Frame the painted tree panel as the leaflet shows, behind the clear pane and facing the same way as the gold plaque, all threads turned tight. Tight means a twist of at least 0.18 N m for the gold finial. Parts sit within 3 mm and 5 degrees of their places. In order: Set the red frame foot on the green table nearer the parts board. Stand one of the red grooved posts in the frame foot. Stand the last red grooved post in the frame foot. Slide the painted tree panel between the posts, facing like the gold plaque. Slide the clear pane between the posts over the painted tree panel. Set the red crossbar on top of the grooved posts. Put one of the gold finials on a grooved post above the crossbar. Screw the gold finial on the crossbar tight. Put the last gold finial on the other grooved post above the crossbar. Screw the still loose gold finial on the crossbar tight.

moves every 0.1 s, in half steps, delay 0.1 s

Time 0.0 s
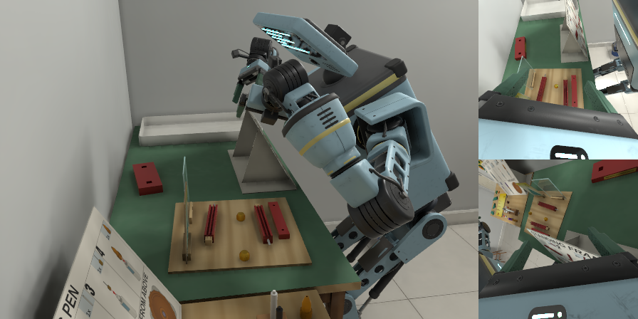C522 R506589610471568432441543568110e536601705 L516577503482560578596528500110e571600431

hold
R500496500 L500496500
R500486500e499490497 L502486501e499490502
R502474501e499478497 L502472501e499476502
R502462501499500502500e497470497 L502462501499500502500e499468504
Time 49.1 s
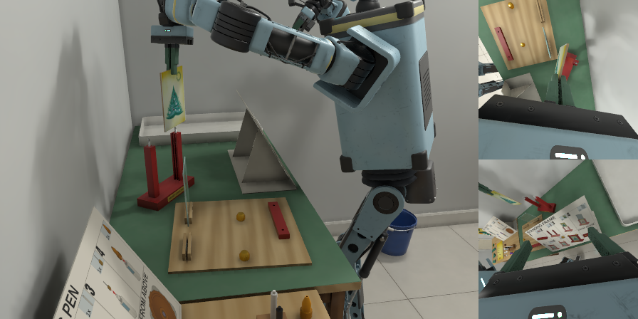C522 R546548670437568462492543590110e630561724 L452557555494598484406500535003e500522501

L437520579501514502500
L449548558501510502500
L467568534e489526537
L483566512
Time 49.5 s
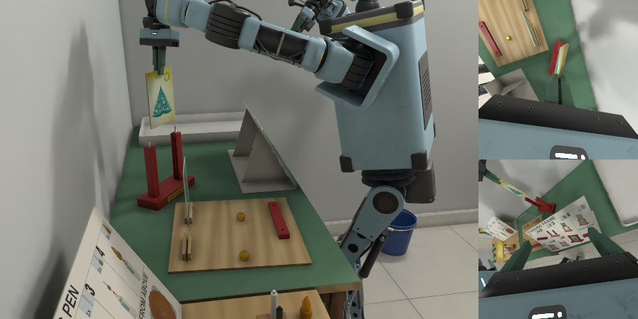C522 R546548671437568462492543590110e630561724 L440563571492598484410500543003e495523522

L494550502
L499528498
hold
hold
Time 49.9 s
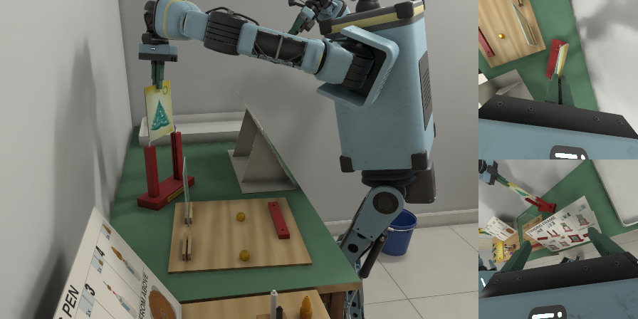C522 R546548670437567462492543590110e630561724 L438572571492598484410499543003e494527523

L501506502500502500500
L499514503
L499510503
hold
hold
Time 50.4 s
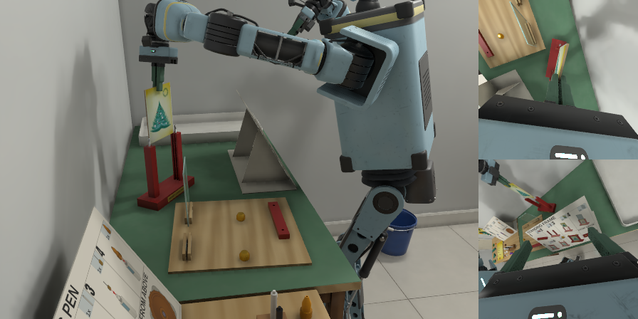C522 R546548670437567462492543590110e630561724 L438573572492598484410499543003e494528523

hold
hold
L500504500
L498506501
L498508501
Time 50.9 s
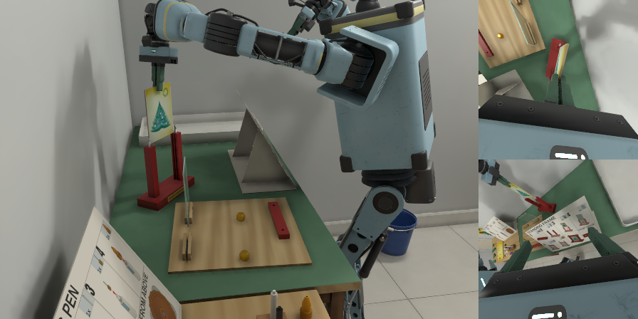C522 R546548670437567462492543590110e630561724 L438573572492598485410499543003e494528523

L500506500
L500506500
L500506500
L500506500
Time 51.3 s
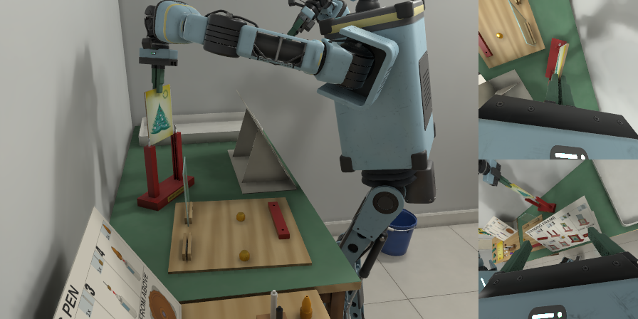C522 R546548670437567462492543590110e630561724 L438575572492598485410499543003e493529523

L500506500
L500508500
L500508500
hold
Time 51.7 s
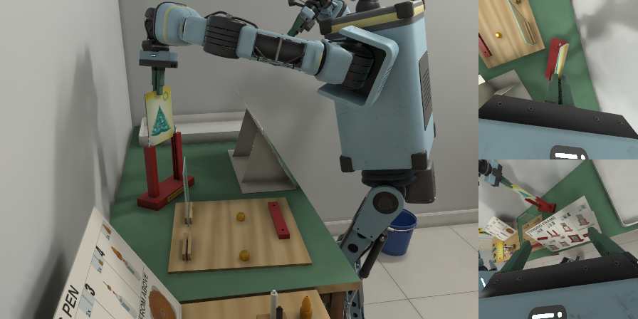C522 R546548670437567462492543590110e630561724 L438577572492598485410499543003e493530523

hold
hold
L501520497501500502500
L501542497
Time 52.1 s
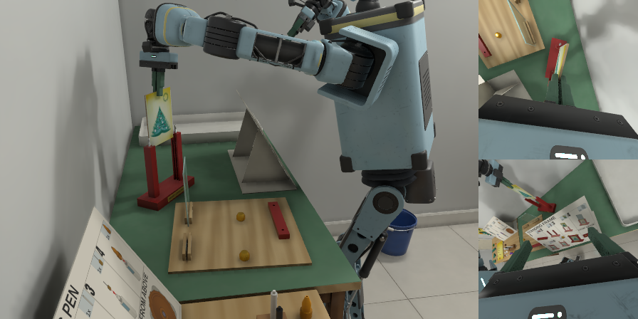C522 R546548670437567462492543590110e630561724 L438578572491598485410499543003e493530522

L499562498
L500570500e496524495
L500580500e495528497
L500580500e496534499
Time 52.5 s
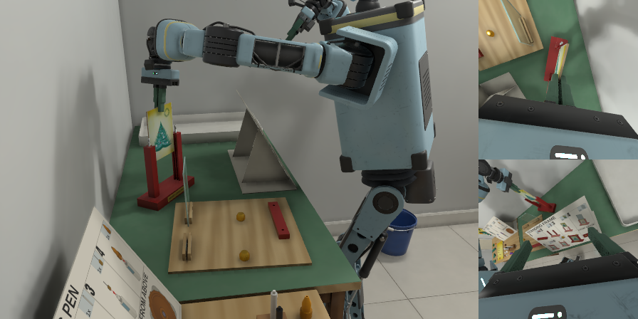C522 R546548670437567462492543590110e630561724 L438592572491598485410498543003e492535520

L500584500e496538501
L500580500e497536503
L500570500e497532505
L500550500e497524503
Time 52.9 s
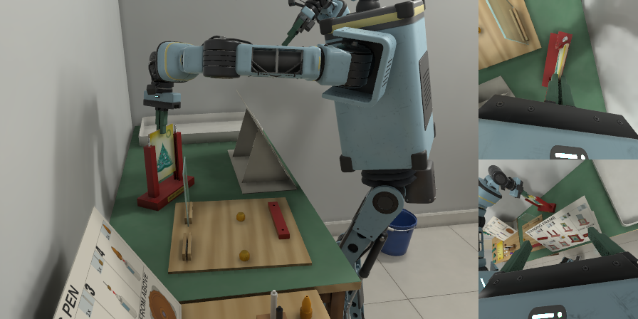C522 R546548670437568462492543590110e630561724 L438610572491598485410499543003e491543521

L500536500e499516503
L500526500
L500510500
hold
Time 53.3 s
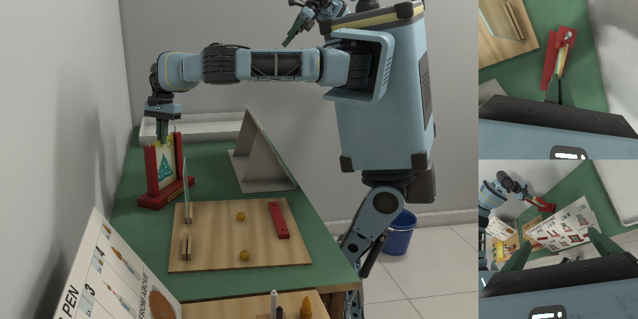C522 R546548670437567462492543590110e630561724 L438617572491598485410498543003e491547522

hold
L500500500500500500539
hold
hold
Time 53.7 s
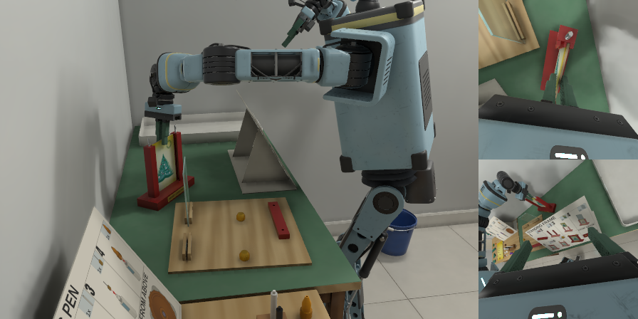C522 R546548670437567462492543590110e630561724 L438617572491598485410498543017e491547522

hold
hold
hold
hold
hold
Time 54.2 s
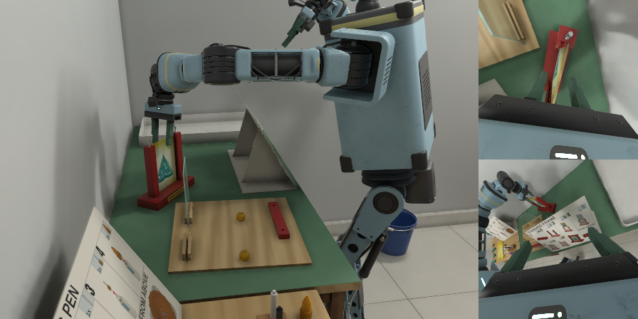C522 R546548670437567462492543590110e630561724 L438617572491598485410498543042e491547522

L501480502
L503458501
L508440491504492499500
L517438476508484498500
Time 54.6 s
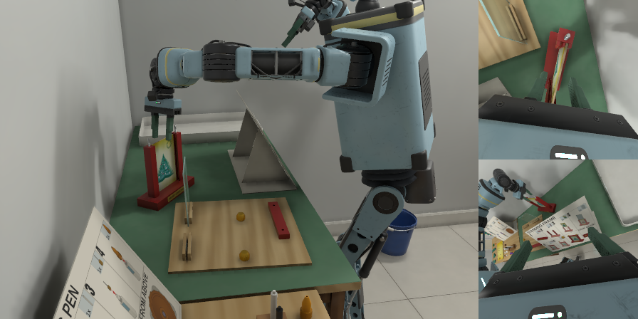C522 R546548671437567462492543590110e630561724 L438611572491599485410498543042e491545521

L532446448510478497500
L543456423511472496500e525478400
L547470411513470494500e534486390
L551482408513470494500e543498390
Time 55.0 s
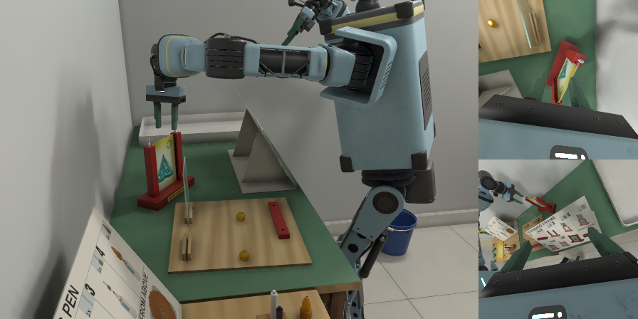C522 R546548670437567461491543590110e630561724 L446600559495600492403497525042e495540505

L552496406513470494500e552510391
L549504409513470496500
L546524414515470495500
L540544427513472494500
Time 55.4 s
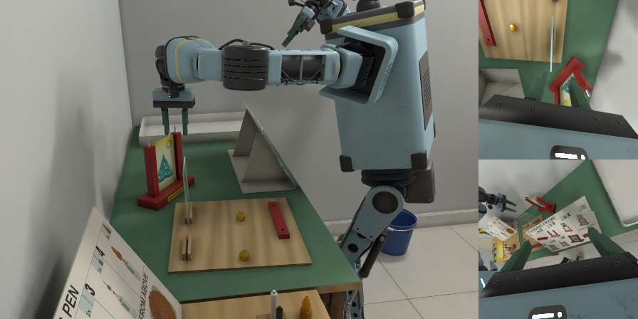C522 R546548670437567462491543590110e630561724 L457599539499600502400499503042e506541482

L524548457509480495500
L510544484503490497500
L501528497
L500510500500498500500
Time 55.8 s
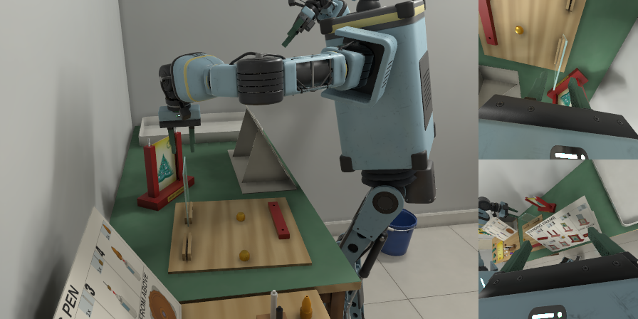C522 R546548670437567462492543590110e630561724 L461609531501600508400502490042e514546471

hold
hold
L501522502501500502500
L499542503499500504500
